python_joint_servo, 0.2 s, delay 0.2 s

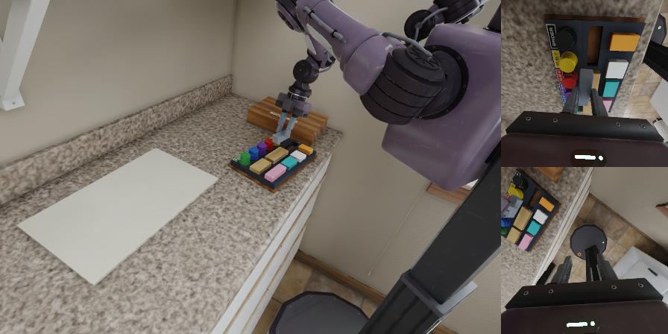R joints 151 31 -110 143 -54 41 -131, 268 -80 291, 0 0 -100, -39 -92 0, 48. L joints 107 3 -127 82 -75 23 91, 486 94 105, -10 28 -96, -95 -32 0, 23. Torso joints 866. Base. Camera -190 684 577, 66 -47 -59, -49 -86 13
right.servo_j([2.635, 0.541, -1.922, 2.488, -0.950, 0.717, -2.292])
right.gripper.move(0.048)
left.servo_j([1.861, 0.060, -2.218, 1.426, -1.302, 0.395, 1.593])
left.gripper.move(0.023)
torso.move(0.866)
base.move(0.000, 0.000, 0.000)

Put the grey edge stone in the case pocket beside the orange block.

right.servo_j([2.633, 0.538, -1.920, 2.486, -0.948, 0.717, -2.290])
left.servo_j([1.759, -0.162, -2.254, 1.164, -1.289, 0.477, 1.636])
left.gripper.move(0.000)
